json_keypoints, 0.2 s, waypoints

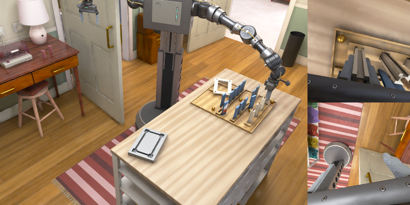R 344 -505 396, 0 0 -100, 0 -100 0, 110. L 385 797 82, 0 0 -100, 92 -39 0, 24. Base. Camera 2039 474 1141, -76 -22 -61, -30 95 3
{"right": {"points": [344.6, -505.1, 516.0, 344.5, -440.1, 396.0, 344.4, -570.1, 396.0]}, "left": {"points": [384.4, 796.7, 202.0, 404.6, 788.3, 82.0, 364.5, 805.5, 82.0]}, "base": [0.0, 0.0, 0.000]}

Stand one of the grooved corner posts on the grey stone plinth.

{"right": {"points": [343.8, -505.8, 516.0, 343.8, -440.7, 396.0, 343.7, -570.7, 395.9]}, "left": {"points": [387.4, 778.1, 253.0, 396.7, 773.9, 133.0, 378.0, 781.9, 133.0]}}
